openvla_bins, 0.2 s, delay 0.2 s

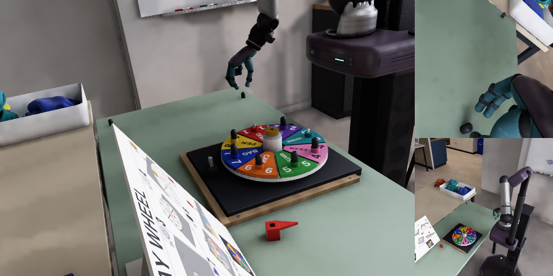R 125 -196 1239, 12 88 45, -98 18 -9, 26, tips 15 26 125, 24 67 125, 7 68 125, -10 40 66, -21 39 59. Base. Camera 448, -12 -89 -45

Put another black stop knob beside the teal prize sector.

131 140 133 127 128 128 47 128 132 128 127 124 128 128 125 128 128 128 128 128 128 128 128 128 128
